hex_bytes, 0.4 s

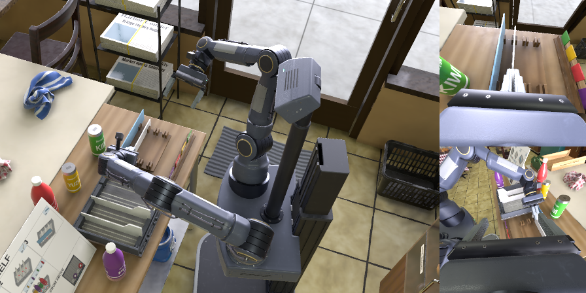R -46 1279 1210, -43 46 -78, -87 3 49, 110. L -227 1498 1131, 24 60 76, 95 0 -30, 3. Base. Camera 2383, 6 79 61, 100 -8 0

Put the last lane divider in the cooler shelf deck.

8008008008008008000009598116EA81A8007F6FEF800800800
